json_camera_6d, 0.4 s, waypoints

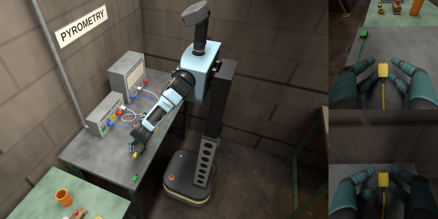R 167 -282 1869, 31 -6 95, 92 27 -29, 33, tips 19 -24 131, 19 24 131, -19 18 131, -19 -17 131. L -178 266 1314, -32 94 -8, -91 -28 31, 32, tips 19 24 131, 19 -24 131, -19 -18 130, -19 18 130. Base. Camera 1988, -1 -71 -70
{"right": {"position": [0.167, -0.282, 1.869], "rotation": [0.241, -0.960, -0.144, 0.918, 0.274, -0.286], "gripper": 0.033, "thumb": [0.019, -0.024, 0.131], "index": [0.019, 0.024, 0.131], "middle": [-0.019, 0.018, 0.131], "ring": [-0.019, -0.017, 0.131]}, "left": {"position": [-0.178, 0.266, 1.314], "rotation": [-0.269, -0.169, -0.948, -0.908, -0.283, 0.308], "gripper": 0.032, "thumb": [0.019, 0.024, 0.131], "index": [0.019, -0.024, 0.131], "middle": [-0.019, -0.018, 0.130], "ring": [-0.019, 0.018, 0.130]}, "base": [0.000, 0.000, 0.000]}

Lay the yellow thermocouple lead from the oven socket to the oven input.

{"right": {"position": [0.131, -0.313, 1.840], "rotation": [0.114, -0.987, -0.117, 0.981, 0.130, -0.141], "gripper": 0.032, "thumb": [0.019, -0.024, 0.131], "index": [0.019, 0.024, 0.131], "middle": [-0.019, -0.005, 0.121], "ring": [-0.019, 0.005, 0.121]}, "left": {"position": [-0.204, 0.220, 1.299], "rotation": [-0.378, -0.218, -0.900, -0.797, -0.417, 0.436], "gripper": 0.032, "thumb": [0.019, 0.024, 0.131], "index": [0.019, -0.024, 0.131], "middle": [-0.019, 0.005, 0.120], "ring": [-0.019, -0.005, 0.120]}, "base": [0.000, 0.000, 0.000]}
